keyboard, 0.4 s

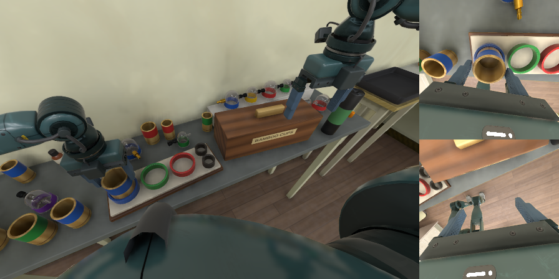R 243 239 318, 0 100 0, 97 0 24, 110. L -252 393 219, 0 100 1, 96 0 27, 74. Base. Camera 491, 0 74 68, 100 0 0

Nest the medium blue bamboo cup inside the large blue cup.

L> r31
